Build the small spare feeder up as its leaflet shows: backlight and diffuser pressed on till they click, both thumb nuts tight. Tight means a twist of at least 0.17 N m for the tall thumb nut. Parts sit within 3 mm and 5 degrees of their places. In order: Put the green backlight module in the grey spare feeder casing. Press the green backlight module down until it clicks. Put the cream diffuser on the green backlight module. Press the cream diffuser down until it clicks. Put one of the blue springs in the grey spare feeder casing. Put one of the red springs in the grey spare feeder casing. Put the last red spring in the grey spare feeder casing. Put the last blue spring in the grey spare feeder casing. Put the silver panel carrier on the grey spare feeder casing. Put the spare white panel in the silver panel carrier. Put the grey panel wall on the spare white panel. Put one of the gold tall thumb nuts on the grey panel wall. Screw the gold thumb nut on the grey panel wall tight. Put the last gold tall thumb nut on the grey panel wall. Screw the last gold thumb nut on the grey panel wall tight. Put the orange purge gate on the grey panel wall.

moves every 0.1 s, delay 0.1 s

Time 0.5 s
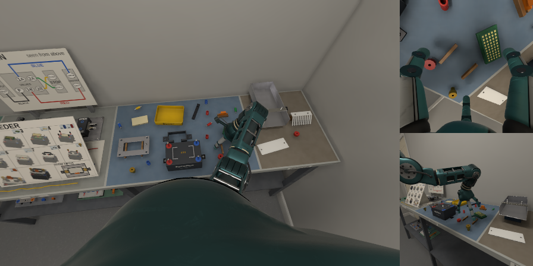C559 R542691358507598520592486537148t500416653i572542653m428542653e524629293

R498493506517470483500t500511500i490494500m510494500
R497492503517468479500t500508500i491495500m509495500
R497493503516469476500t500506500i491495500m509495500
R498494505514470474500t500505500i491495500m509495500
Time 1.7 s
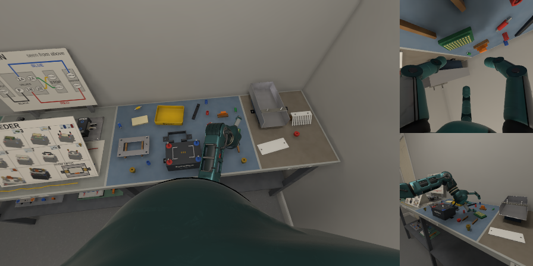C559 R540682369525558578444443560081t500449653i541524653m459524653e505644270

R498494509489471462500t500511498i483490496m517490496
R498493509489471461500t500502500i498499500m502499500
R498493509489472461500t500501501i505503501m495503501
R497493509489472462500
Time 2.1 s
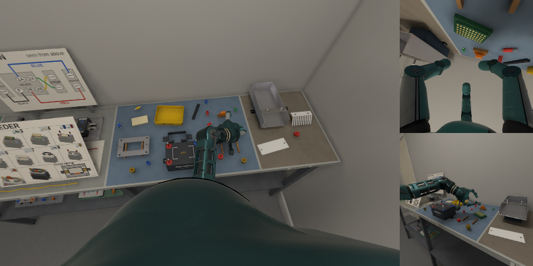C559 R539680372523558578405494532064t500455652i533519652m467519652e503644267

R497493509490471462500
R498493509490471461500
R498493509490471461500
R497493509490471462500
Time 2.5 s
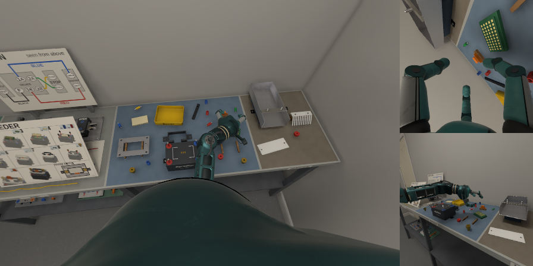C559 R538677376523558578413549489075t500454653i539523653m461523653e502645264

R498495506493478472500
R499497503497489486500
hold
hold
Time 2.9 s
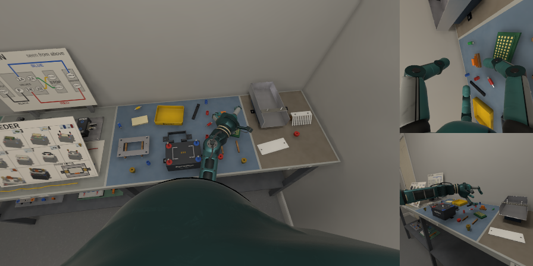C559 R538675379522558579440571464075t500454653i540523653m460523653e503646262

hold
hold
hold
R500499500
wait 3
R500503500
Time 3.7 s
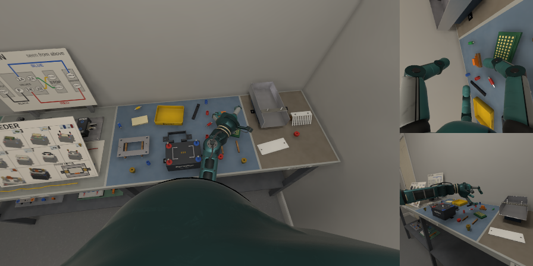C559 R538675379522557579439571465075t500454653i540523653m460523653e503646262

R500510500e500509500
R500518500e500518500
R500523500e500523500
R500522500e500522500
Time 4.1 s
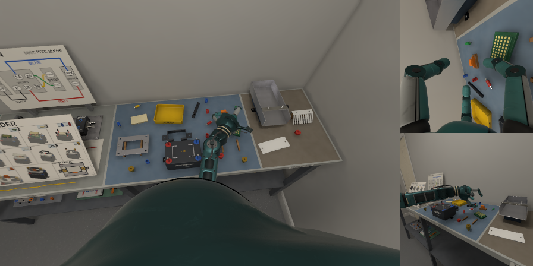C559 R538675379522557579439571465075t500454653i540523653m460523653e503644262

R500518500e500521500
R500510500e500513500
hold
R500499500
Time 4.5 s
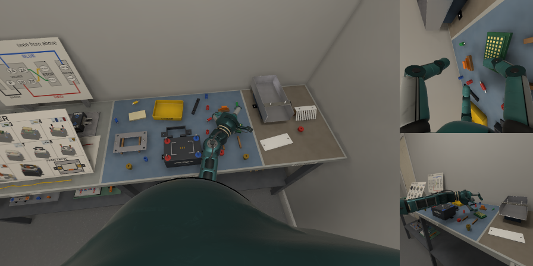C559 R538675378522557579439571465075t500454653i540523653m460523653e503646262

hold
hold
R501501501494501502500
R501501501488501504500
R500501502484500505500
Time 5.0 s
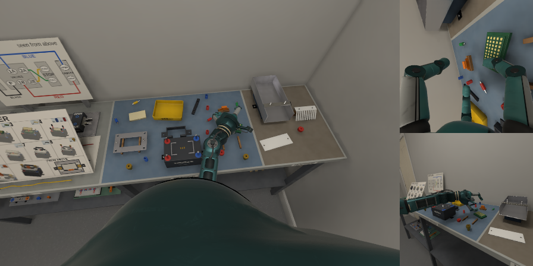C559 R538675378522560577438570463075t500454653i540523653m460523653e503646263

R500502501483500505500
R500504502477500506500
R500505503471499508500
R499507504467498509500
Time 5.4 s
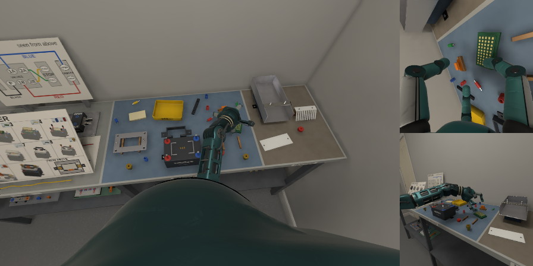C559 R538676379517579559433554448075t500454653i540523653m460523653e505644270

R500509503467499509500
R501510503467500509500
R501510503469500508500
R500506501480500505500
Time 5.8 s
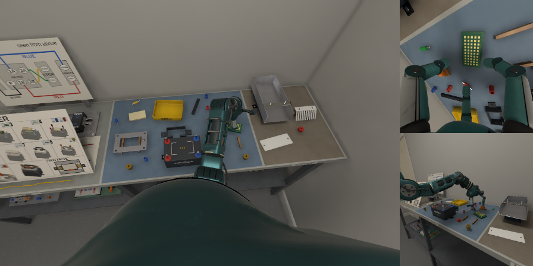C559 R538681379505598518429516431075t500454653i540523653m460523653e510633292

R500502499492500502500
hold
hold
hold
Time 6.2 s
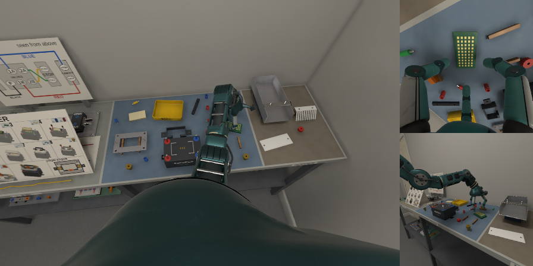C559 R537682378500600500429499430075t500454653i540523653m460523653e512625301

hold
R500501501
R500501501
hold
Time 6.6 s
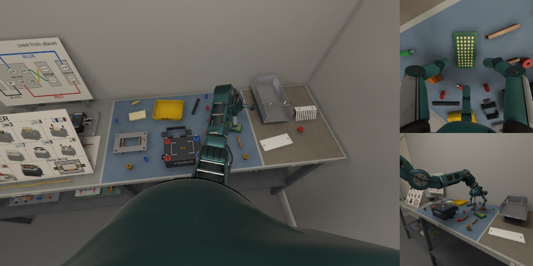C559 R537682378500600500429500430075t500454653i540523653m460523653e512626301

hold
R499512502
R499523504
R499528503
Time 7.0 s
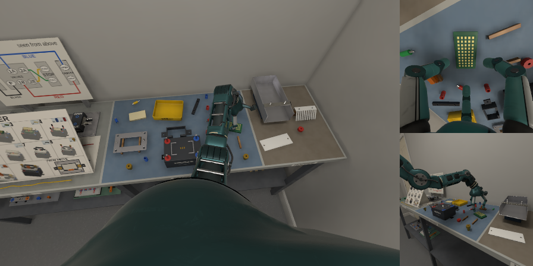C559 R537684379500600500429500430075t500454653i540523653m460523653e512625302

R500524502
R500515500
hold
hold
